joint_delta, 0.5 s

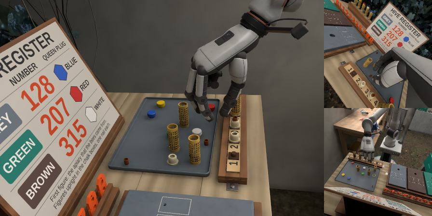R joints 27 2 116 33 53 -95, 570 -112 104, 5 3 -100, 91 42 6, 17, tips 21 48 177, 34 86 178, 9 86 177, -14 57 94, -31 55 84. Torso joints 431. Camera 479 542 498, 28 -82 -50, -96 -27 -9

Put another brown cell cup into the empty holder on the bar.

R515602378438690295501t500500500i500500500m500500500r500500500l500500500
